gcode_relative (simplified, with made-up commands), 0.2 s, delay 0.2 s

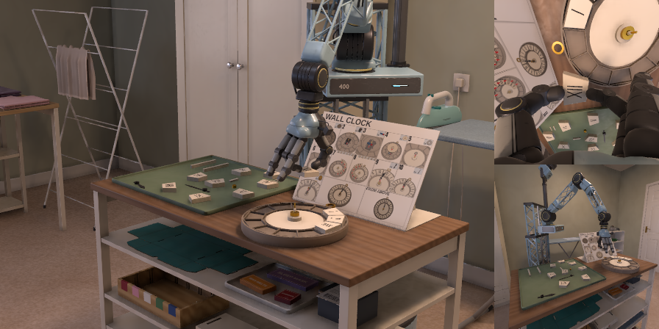R 672 -268 136, -1 -2 -100, 45 -89 1, 35, tips 0 -32 159, 30 108 170, 0 26 161, -30 106 171. Base. Camera 2712 -592 708, -96 7 -26, 7 100 0

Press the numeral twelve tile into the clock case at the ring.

G91 G1 X15.7 Y8.0 Z-32.4 A0.0 B0.0 C3.4 S20.6
